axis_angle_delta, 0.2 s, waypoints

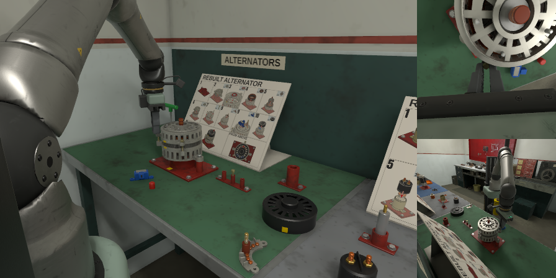R 650 -233 127, 0 0 -100, -100 -5 0, 9. Base. Camera -272 -118 404, 90 -29 -32, -31 -95 -1

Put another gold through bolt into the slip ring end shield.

position: 0.1 0.0 0.0; rotation: 0.00 0.00 -1.00 16.0; gripper: 0.8
base: 0.0 0.0 0.0
